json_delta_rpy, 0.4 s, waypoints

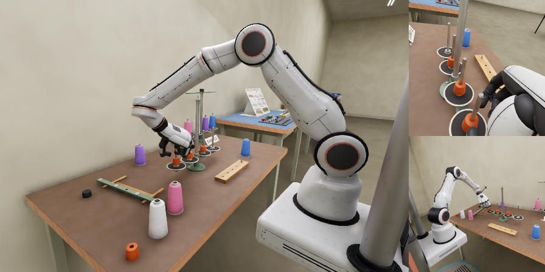R 650 55 118, 31 -17 -93, -51 -86 -1, 25, tips 24 34 155, 24 98 157, 9 62 97, -14 57 85, -31 59 77. Base. Camera -11 640 458, 62 -73 -27, -76 -65 3

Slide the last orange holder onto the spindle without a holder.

{"arm": {"position": {"x": -64.6, "y": 108.8, "z": 43.4}, "rotation": {"roll": -1.7, "pitch": -2.2, "yaw": -1.6}, "thumb": {"thumb_x": 0.0, "thumb_y": 0.4, "thumb_z": 0.0}, "index": {"index_x": 0.0, "index_y": 0.8, "index_z": 0.0}, "middle": {"middle_x": 0.0, "middle_y": 0.2, "middle_z": 8.1}, "ring": {"ring_x": 0.1, "ring_y": -0.1, "ring_z": 8.6}, "little": {"little_x": 1.3, "little_y": -3.4, "little_z": 6.5}}, "base": {"forward": 0.1, "left": 0.1, "turn_left": 0.0}}
